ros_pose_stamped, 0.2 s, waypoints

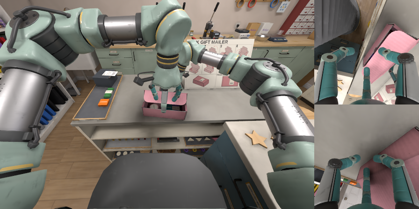R 600 -54 915, 2 35 -94, -100 2 -2, 36, tips 0 -26 147, 22 14 146, -22 13 147. L 403 -30 1017, 1 0 -100, 61 79 0, 65, tips 0 40 147, 35 -21 147, -36 -20 147. Base. Head 0 45. Camera 108 -1 1299, 70 0 -71, 0 -100 0
right_pose: {position: {x: 0.5995, y: -0.0540, z: 0.9145}, orientation: {x: -0.691, y: 0.701, z: 0.118, w: 0.132}}
right_gripper: {position: 0.0358}
right_thumb: {thumb_x: 0.0000, thumb_y: -0.0257, thumb_z: 0.1467}
right_index: {index_x: 0.0222, index_y: 0.0142, index_z: 0.1462}
right_middle: {middle_x: -0.0223, middle_y: 0.0126, middle_z: 0.1467}
left_pose: {position: {x: 0.4026, y: -0.0299, z: 1.0170}, orientation: {x: 0.320, y: 0.947, z: 0.000, w: 0.003}}
left_gripper: {position: 0.0653}
left_thumb: {thumb_x: 0.0000, thumb_y: 0.0403, thumb_z: 0.1466}
left_index: {index_x: 0.0350, index_y: -0.0206, index_z: 0.1465}
left_middle: {middle_x: -0.0358, middle_y: -0.0201, middle_z: 0.1470}
base: {forward: 0.0000, left: 0.0000, turn_left: 0.000}
head: {pan: -0.001, tilt: 0.785}

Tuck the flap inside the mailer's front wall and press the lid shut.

right_pose: {position: {x: 0.6000, y: -0.0541, z: 0.9143}, orientation: {x: -0.691, y: 0.701, z: 0.118, w: 0.132}}
right_gripper: {position: 0.0359}
right_thumb: {thumb_x: 0.0000, thumb_y: -0.0250, thumb_z: 0.1467}
right_index: {index_x: 0.0224, index_y: 0.0141, index_z: 0.1461}
right_middle: {middle_x: -0.0221, middle_y: 0.0133, middle_z: 0.1464}
left_pose: {position: {x: 0.4420, y: -0.0348, z: 1.0316}, orientation: {x: 0.320, y: 0.946, z: 0.008, w: 0.049}}
left_gripper: {position: 0.0654}
left_thumb: {thumb_x: 0.0000, thumb_y: 0.0407, thumb_z: 0.1466}
left_index: {index_x: 0.0353, index_y: -0.0206, index_z: 0.1466}
left_middle: {middle_x: -0.0353, middle_y: -0.0202, middle_z: 0.1470}
base: {forward: 0.0001, left: 0.0001, turn_left: 0.000}
